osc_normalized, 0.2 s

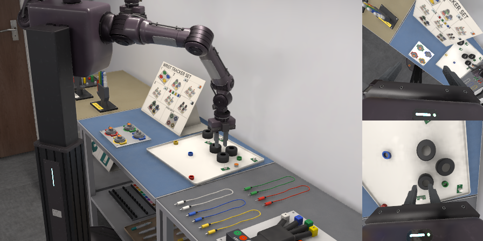R 280 -560 83, 0 1 -100, 70 -71 0, 29. L 440 -49 501, 0 0 -100, 0 -100 0, 110. Base. Camera -1491 -1171 971, 84 38 -38, 41 -91 0

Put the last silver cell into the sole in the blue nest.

[-0.078, -0.279, -0.008, -0.008, -0.005, -0.036, 0.47, 0.000, 0.000, 0.000, 0.000, 0.000, 0.000, -1.00, 0.000, 0.000, 0.000]
